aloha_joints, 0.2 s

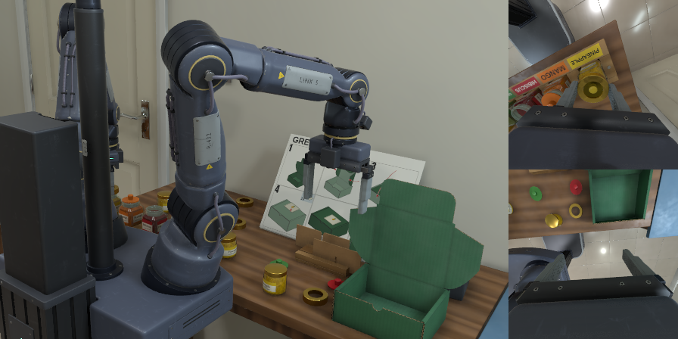R joints 15 -20 -11 114 -22 78 -22, 230 -398 293, 0 0 -100, 0 -100 0, 110. L joints -25 19 -64 124 2 35 113, 305 373 109, 0 0 -100, 50 87 0, 57. Torso joints 540. Base. Camera -708 -857 686, 78 54 -31, 58 -81 4
[-0.437, 0.333, -1.110, 2.167, 0.029, 0.616, 1.978, 0.52, 0.257, -0.355, -0.193, 1.982, -0.390, 1.367, -0.389, 1.00, 0.540, 0.000, 0.000, 0.000]

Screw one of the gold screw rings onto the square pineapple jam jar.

[-0.407, 0.347, -1.087, 2.172, 0.048, 0.594, 1.959, 0.41, 0.257, -0.355, -0.192, 1.983, -0.390, 1.367, -0.389, 1.00, 0.540, 0.000, 0.000, 0.000]
